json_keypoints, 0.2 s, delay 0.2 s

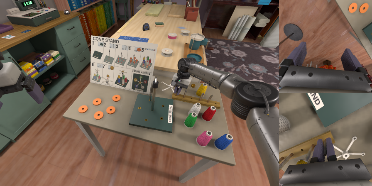R 644 -424 62, -13 16 -98, 78 63 0, 10. L 556 217 337, 0 0 -100, 0 -100 0, 94. Base. Head -20 47. Camera 235 -27 603, 64 -23 -73, -34 -94 0
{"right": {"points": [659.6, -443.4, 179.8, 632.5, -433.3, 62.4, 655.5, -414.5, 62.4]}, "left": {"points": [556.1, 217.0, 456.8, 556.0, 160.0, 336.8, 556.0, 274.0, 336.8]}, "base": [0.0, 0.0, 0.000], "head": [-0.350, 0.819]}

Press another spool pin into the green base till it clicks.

{"right": {"points": [654.3, -428.6, 213.2, 631.0, -415.4, 95.8, 646.5, -402.8, 95.8]}, "left": {"points": [556.1, 217.0, 456.9, 556.1, 160.0, 336.8, 556.1, 274.0, 336.9]}, "base": [-0.1, 0.1, 0.000], "head": [-0.348, 0.820]}
